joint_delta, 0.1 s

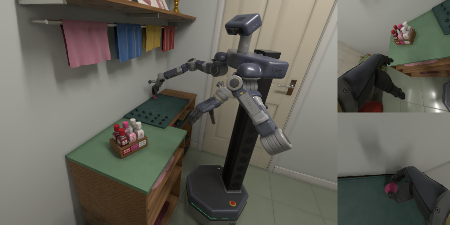R joints 57 84 -116 51 62 -51 80, 564 -584 66, 0 0 -100, 42 -91 0, 24, tips 14 27 124, 25 65 125, 6 66 125, -10 40 60, -21 40 55. L joints 101 61 -55 144 78 -102 27, 293 293 264, 0 0 -100, -100 0 0, 96, tips 15 12 123, 21 -106 124, 4 -106 125, -13 -107 122, -28 -104 102. Torso joints 583. Base. Camera 500 1017 678, -5 -89 -45, -100 3 4

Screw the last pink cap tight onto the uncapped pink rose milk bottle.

R568537496636501576391485t504524492i498487496m500488496r500500498l500500498 L498501500499500500501500 B500500500
